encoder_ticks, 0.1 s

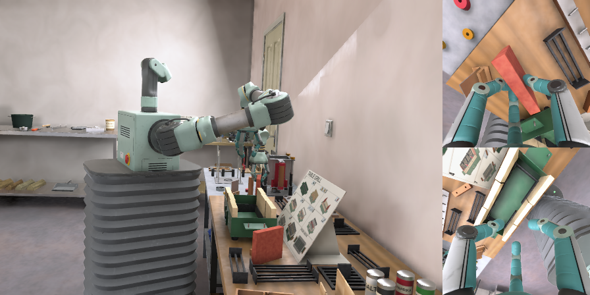R joints 112 37 -85 119 -106 119 64, 386 -138 310, 0 1 -100, -94 34 1, 47, tips 0 -32 147, 27 16 146, -27 15 146. L joints 92 15 -102 41 -111 100 -40, 669 195 117, 0 0 -100, 82 -57 0, 13, tips 0 21 147, 7 -9 142, -6 -9 142. Torso joints 356. Base. Camera -407 -1440 517, 46 88 -12, 89 -46 4
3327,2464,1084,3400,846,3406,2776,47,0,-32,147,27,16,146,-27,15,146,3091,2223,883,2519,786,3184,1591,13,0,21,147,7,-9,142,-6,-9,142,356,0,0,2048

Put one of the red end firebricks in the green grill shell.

3326,2464,1084,3401,846,3406,2777,47,0,-32,147,27,16,146,-27,15,146,3094,2224,882,2520,786,3187,1591,0,0,-8,131,1,12,133,-1,12,133,356,0,0,2048
